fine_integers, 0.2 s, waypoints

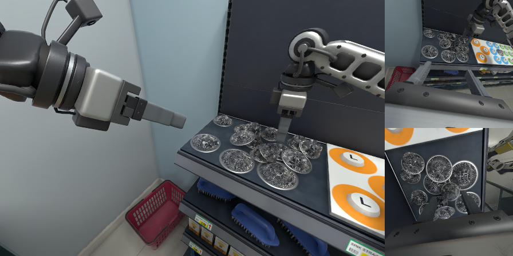R 443 -321 1129, -2 -4 -100, -77 64 -1, 58. L 374 -4 1247, 38 -73 -57, -84 -53 12, 83. Base. Head -10 33. Camera 128 -15 1373, 83 -15 -54, -17 -98 0
44312,-32090,112891,13157,-28135,503,5841,37404,-392,124670,21207,-10896,10184,8322,0,0,0,-1743,5753

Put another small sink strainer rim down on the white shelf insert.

44293,-32190,112891,13161,-28154,488,5840,37387,-491,124672,21218,-10904,10182,8322,-1,-1,233,-1748,5745
